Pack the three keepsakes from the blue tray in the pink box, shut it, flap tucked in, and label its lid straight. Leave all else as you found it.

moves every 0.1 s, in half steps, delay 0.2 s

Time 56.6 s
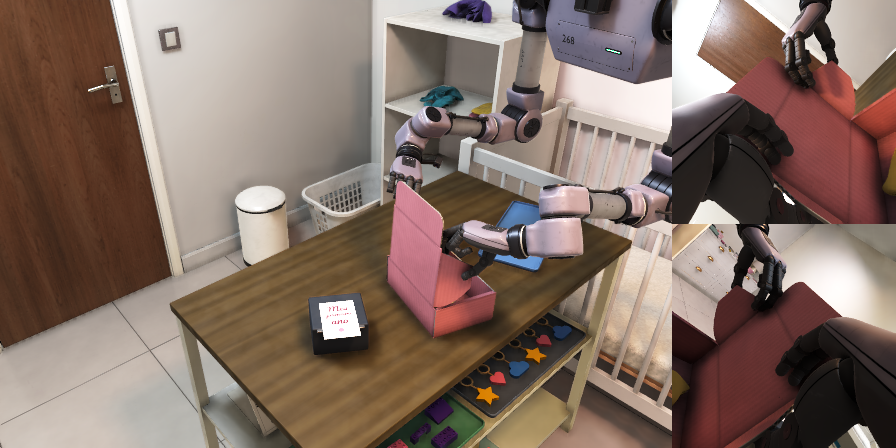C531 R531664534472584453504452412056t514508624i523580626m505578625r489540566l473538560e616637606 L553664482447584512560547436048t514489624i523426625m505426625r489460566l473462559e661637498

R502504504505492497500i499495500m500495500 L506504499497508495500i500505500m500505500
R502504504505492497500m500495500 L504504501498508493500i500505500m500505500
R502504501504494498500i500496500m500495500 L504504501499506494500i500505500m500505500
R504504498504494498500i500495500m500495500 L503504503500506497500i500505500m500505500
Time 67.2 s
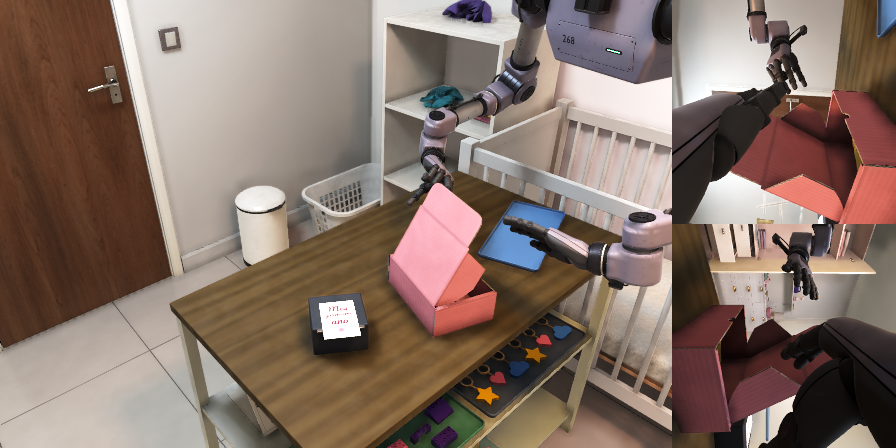C531 R546672559445553435556465425096t515490623i526604625m505604625r489540566l473538559e624624648 L587670487417555502523539411030t557397574i530357597m505347602r480355598l456378585e704624486

R415476459508484478500 L464462543523492475500
R430480443507486479500 L471470536523494475500
R447484426505486478500 L473476530524494473500t499500500
R467494411507486479500 L475482524524494473500t501500500
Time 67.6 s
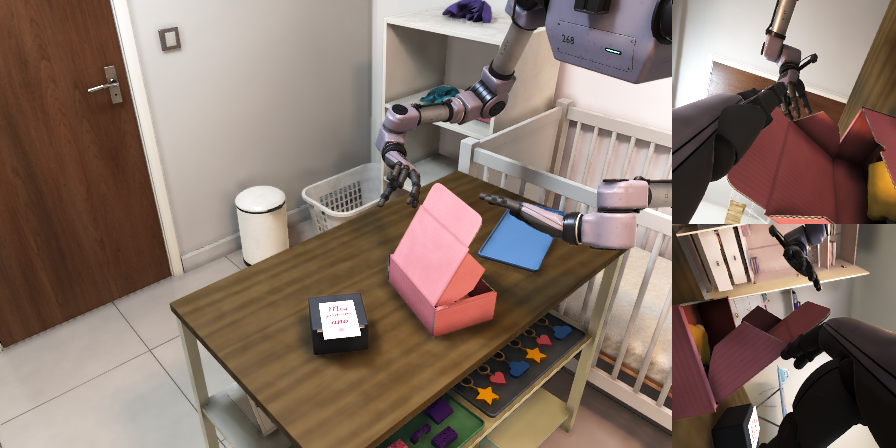C531 R527667551465563431560459431096t515490623i526604625m505604625r489540566l473538559e601630635 L579661498428569509536548420029t556396574i530357597m505347602r480355598l456378585e695631504

R487506409507486482500 L478486521523492475500t499500500
R510518410506484484500 L483490514522494477500
R521526408507482485500 L485492511521494478500t499500500
R525528409507482485500 L489496504516496484500
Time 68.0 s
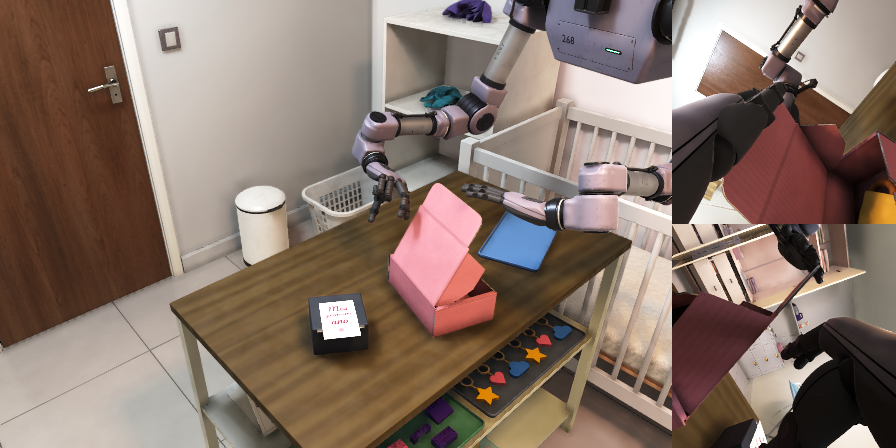C531 R522667532483570431561452437096t515490623i526604625m505604625r489540566l473538559e588632611 L575658503442579519550553432029t556396574i530357597m505347602r480355598l456378585e683634515

R528530409507482485500 L495498503510498488500
R526530415506482487500
R524526421507484488500
R517518444505488491500
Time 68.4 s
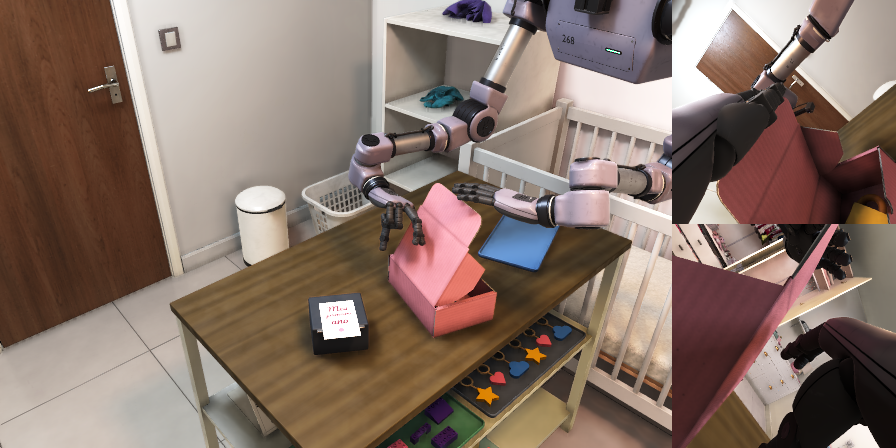C531 R529674512501574433564448443096t515490623i526604625m505604625r489540566l473538559e582629589 L573657505451583525558553438029t555396574i530357597m505347602r480355598l456378585e677635516

R511512468504492495500 L500500500
R506506487
hold
hold
